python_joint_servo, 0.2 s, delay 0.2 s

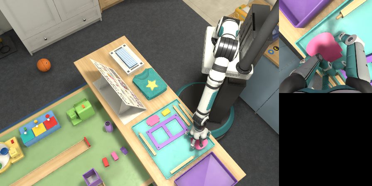R joints -80 55 101 31 19 96, 111 549 40, -14 16 -98, 70 -68 -21, 39, tips 0 28 101, 51 -17 147, 16 22 108, -16 22 108, -52 -14 147. Torso joints 801. Base. Camera 337 1080 1518, 12 -47 -87, -98 -19 -3
arm.servo_j([-1.402, 0.958, 1.758, 0.535, 0.332, 1.681])
arm.gripper.move(0.039)
arm.move_thumb(0.000, 0.028, 0.101)
arm.move_index(0.051, -0.017, 0.147)
arm.move_middle(0.016, 0.022, 0.108)
arm.move_ring(-0.016, 0.022, 0.108)
arm.move_little(-0.052, -0.014, 0.147)
torso.move(0.801)
base.move(0.000, 0.000, 0.000)

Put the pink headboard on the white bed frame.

arm.servo_j([-1.360, 0.920, 1.766, 0.425, 0.420, 1.462])
arm.move_index(0.037, -0.015, 0.145)
arm.move_ring(-0.016, 0.021, 0.109)
arm.move_little(-0.040, -0.013, 0.145)
